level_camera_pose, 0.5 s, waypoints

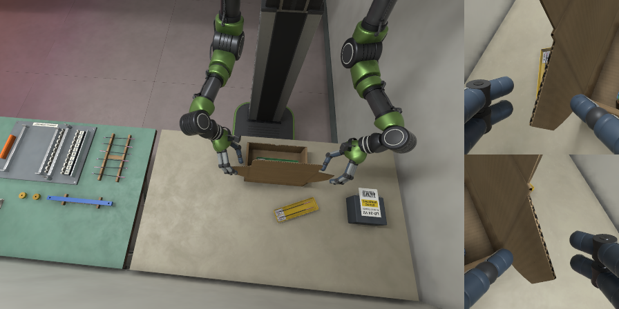R 7 783 251, 43 66 -62, -45 -43 -78, 50, tips 0 -34 145, 12 33 147, -12 33 147. L 349 783 217, -55 65 -52, -28 45 85, 50, tips 0 34 145, 12 -33 147, -12 -33 146. Base. Camera 995, -1 94 35, 100 1 0
R502696313543566438455457422050t500500500i500500500m500500500 L587696304445565448472545585050t500500500i500500500m500500500 B500500500

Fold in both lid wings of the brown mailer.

R503697313544567440456459421044t500505500i500495500m500495500 L586697304444566450473543586044t500495500i500505500m500504500
